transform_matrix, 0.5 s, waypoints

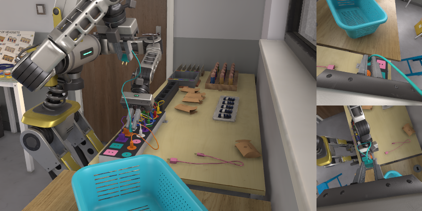R 373 -265 1136, 5 44 -90, 99 -10 0, 22. L 378 -243 888, -2 -73 -68, -100 3 0, 11. Base. Camera 699 -1176 1320, -22 91 -34, 97 23 0
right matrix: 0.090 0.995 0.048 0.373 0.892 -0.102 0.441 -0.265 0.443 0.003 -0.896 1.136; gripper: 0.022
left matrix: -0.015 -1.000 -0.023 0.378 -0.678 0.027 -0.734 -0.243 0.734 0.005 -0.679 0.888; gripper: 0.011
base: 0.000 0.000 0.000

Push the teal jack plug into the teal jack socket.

right matrix: 0.069 0.997 0.027 0.308 0.935 -0.074 0.346 -0.319 0.347 0.001 -0.938 1.108; gripper: 0.000
left matrix: -0.017 -1.000 -0.022 0.365 -0.678 0.028 -0.735 -0.254 0.735 0.002 -0.678 0.844; gripper: 0.000
